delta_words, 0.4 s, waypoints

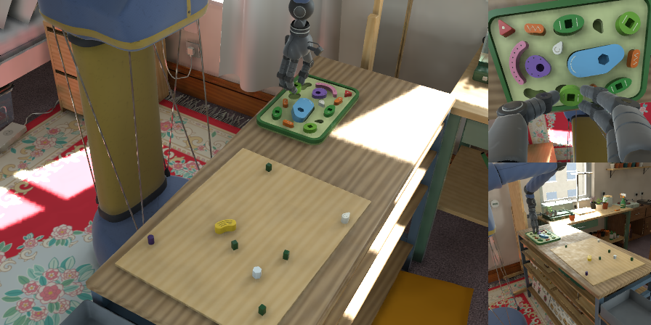R 181 1109 1783, 0 100 -1, -66 -1 -75, 34, tips 0 -29 176, 15 28 177, -15 27 178. Base. Camera 1185, 1 63 78, 100 -1 0

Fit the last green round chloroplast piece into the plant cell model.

R right 2 down 16 away 19 ccw 1 close 15t500508498i500494498m500493498
